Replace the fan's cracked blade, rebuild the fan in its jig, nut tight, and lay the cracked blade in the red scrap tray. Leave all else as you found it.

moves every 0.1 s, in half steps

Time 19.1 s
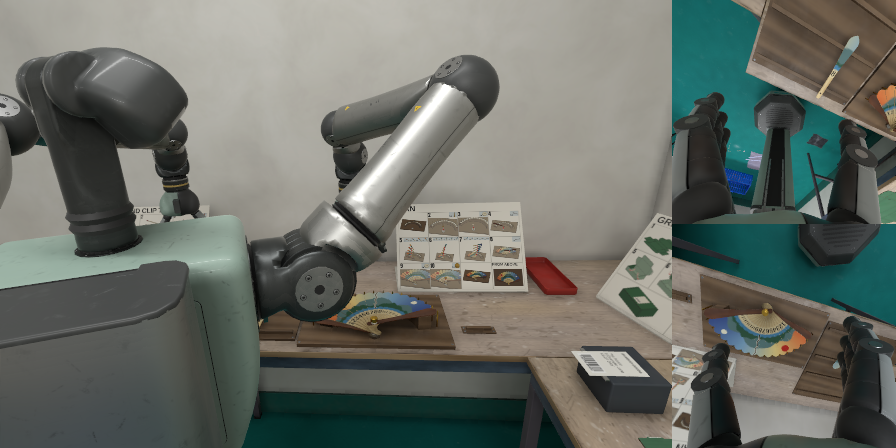C520 R505593454500600499404500474126t500425645i523574647m500574647r477574647e546502392 L400588469500600500597500525126t500576645i523426647m500426647r477426647e362506402

R499498496 L499498496
R497494497 L497494497
R499484499e497486506 L497484497e503488503
R500470497e499470504 L500472497e503474503
R499456496e499458504 L500458497e503462503
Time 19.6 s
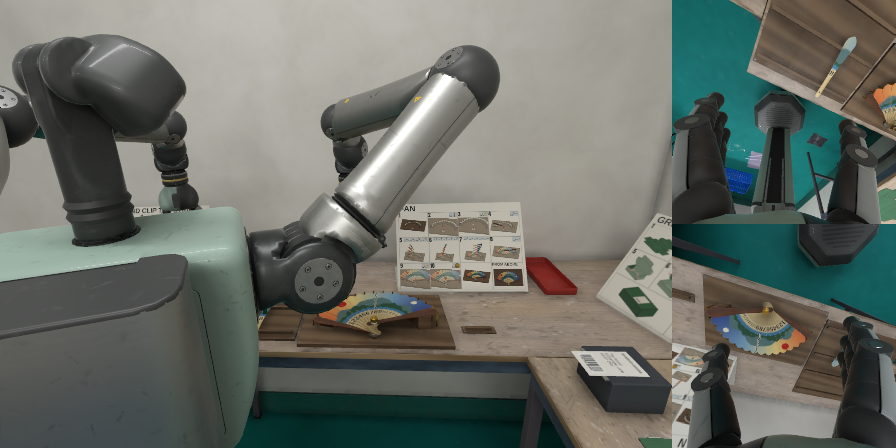C520 R505589454500600499404500474126t500425645i523574647m500574647r477574647e546499392 L400584469500600499597500526126t500576645i523426647m500426647r477426647e362503402

R499448496e496454501 L499448496e507456501
R497444497e496452501 L499444496e507456499
R499452499e496456504 L497454497e504460501
R499454499e496456504 L497456497e504460501
R500456497e497458503 L497456497e504460501
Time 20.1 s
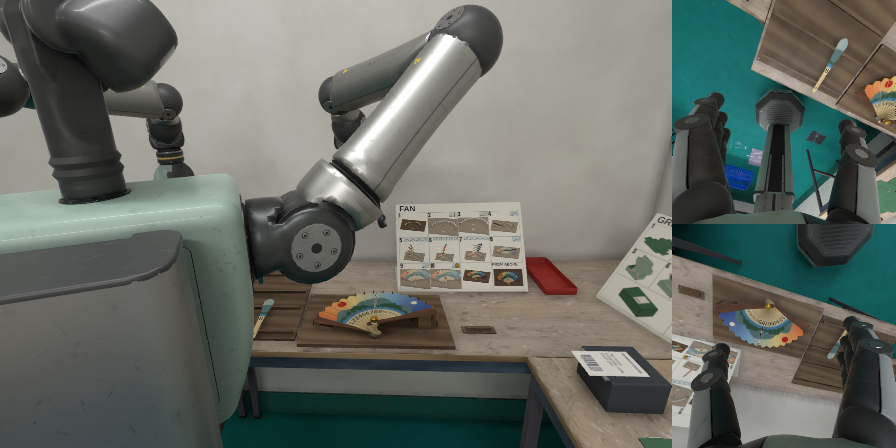C520 R505575454500600499404500474126t500425645i523574647m500574647r477574647e545487392 L400570469500600499597500526126t500576645i523426647m500426647r477426647e363490402

R499458496e499460504 L499458496e504462501
R499460496e499460504 L499460496e503464503
R497460497e497460506 L499460496e503464503
R497460497e497460506 L500460497e504464504
R497458497e499460504 L500460497e504462504
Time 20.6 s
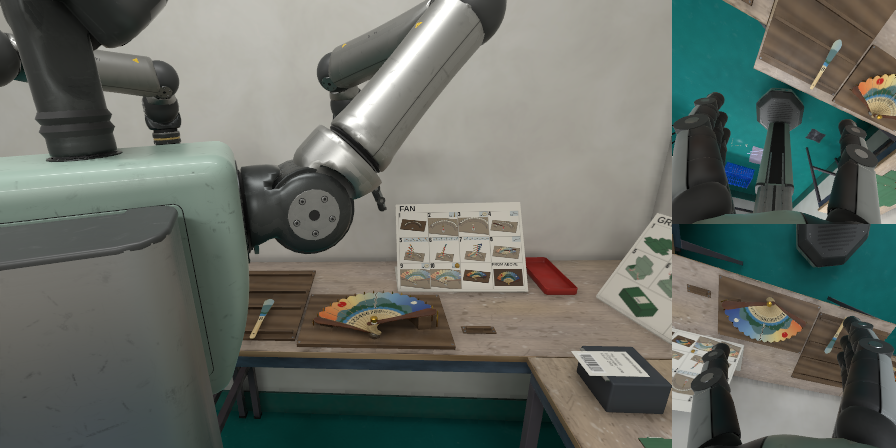C520 R505565454500600499404500474126t500425645i523574647m500574647r477574647e545476392 L400559469500600499597500526126t500576645i523426647m500426647r477426647e363480402

R500460497e500460506 L497462497e501462504
R500470497e501464510 L497470497e499466507
R499486496 L499486496
hold
hold
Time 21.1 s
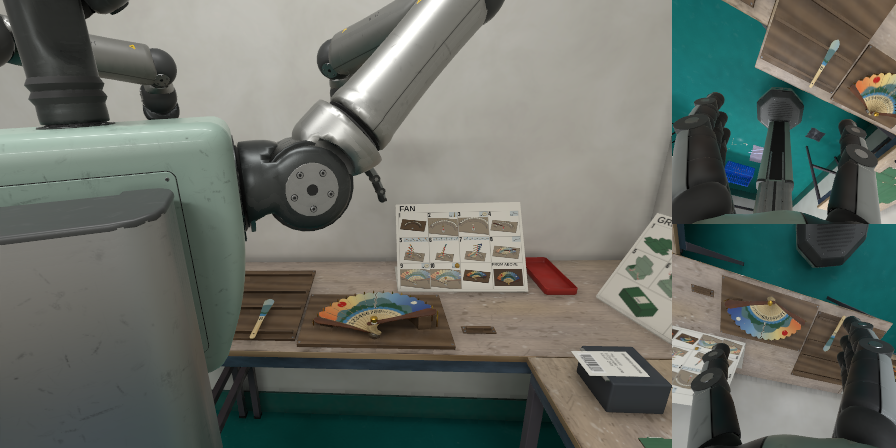C520 R505560454500600499404500474126t500425645i523574647m500574647r477574647e546469392 L400555469500600499597500525126t500576645i523426647m500426647r477426647e362473403

hold
hold
hold
Ri500503499r500503499
Ri500512495r500512495
Ri500518491r500518491 L497498497
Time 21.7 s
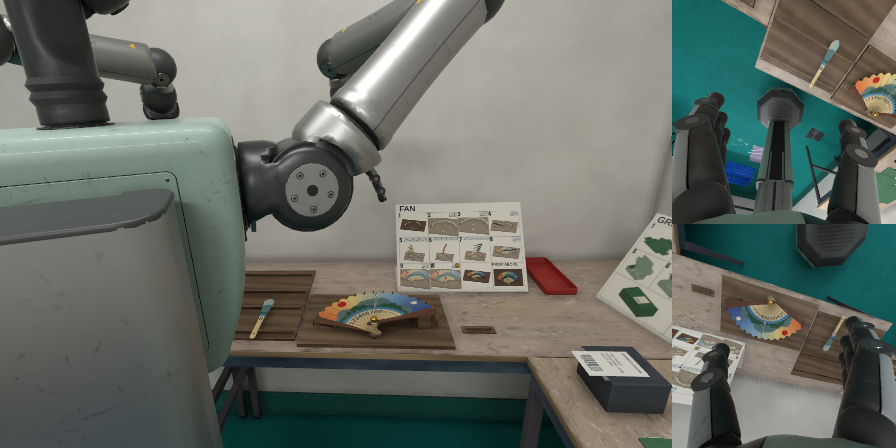C520 R505560454500600499404500474126t500425645i523578645m500574647r477578645e546469392 L400555469500600499597500526126t500576645i523426647m500426647r477426647e362473402

Ri500524485r500524485
hold
Ri500511491r500511491
hold
hold
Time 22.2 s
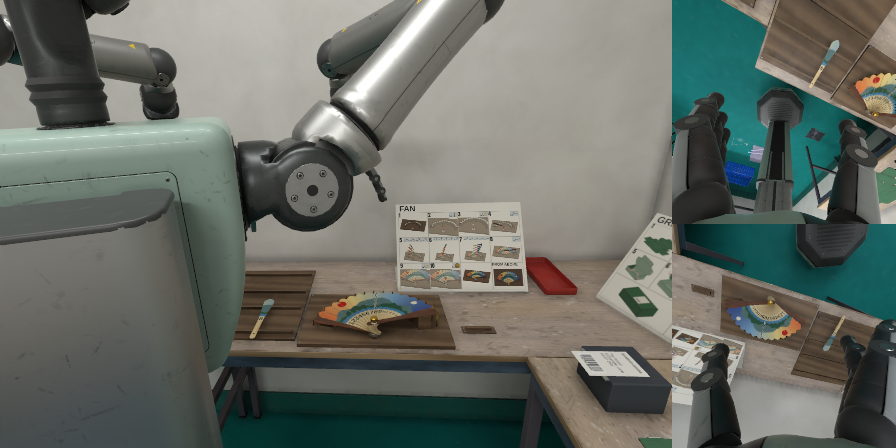C520 R505560454500600499404500474126t500424645i523600631m500574647r477600631e546469392 L400555469500600499597500526126t500576645i523426647m500426647r477426647e362473402

Rt500501500 L480498483
Rt500504500m500496500 L458498466
Rt500507500m500493500 L428498444
Rt500510500m500490500 L407498429
R496496496t500511500m500490500 L395498419
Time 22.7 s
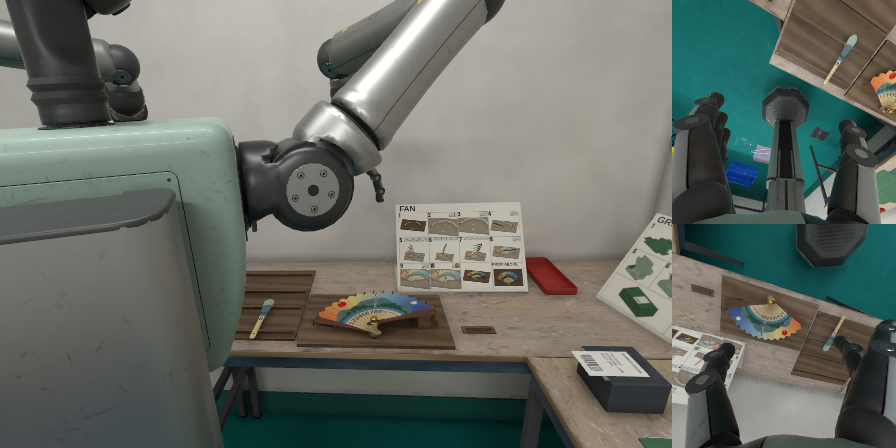C520 R505560454500600499404500474117t500431645i523600631m500566647r477600631e546469392 L386555459500600500597500525126t500576645i523426647m500426647r477426647e345470395

Rt500509500m500490500 L392498416
Rt500508500m500490500 L393498417
Rt500506499m500489499 L393500417e414502419
Rt500506499m500489499 L392500416e422506412
Rt500506499m500489498 L392498416e427512412
